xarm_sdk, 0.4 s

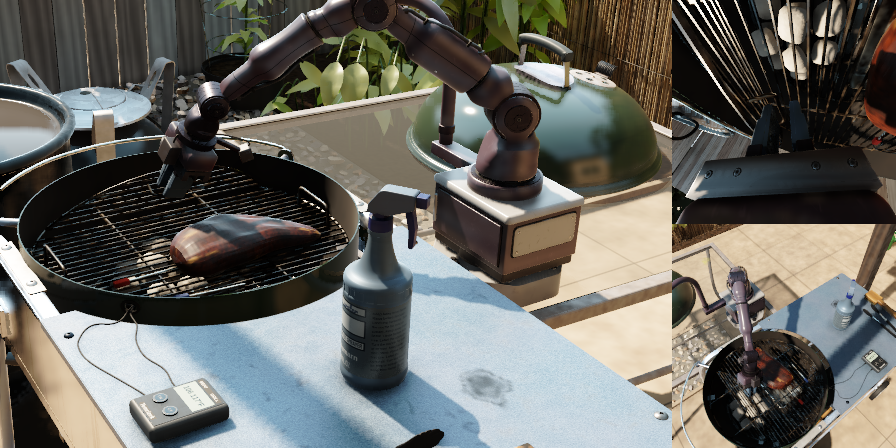R 499 -280 870, 29 -33 -90, 0 94 -35, 17. Camera 1157 1297 1641, -48 -76 -44, -85 52 2
arm.set_servo_cartesian([498.6, -280.0, 869.8, -158.9, 15.8, -174.3])
arm.set_gripper_position(152)

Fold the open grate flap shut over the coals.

arm.set_servo_cartesian([499.2, -295.5, 866.0, -158.9, 15.7, -174.3])
arm.set_gripper_position(153)
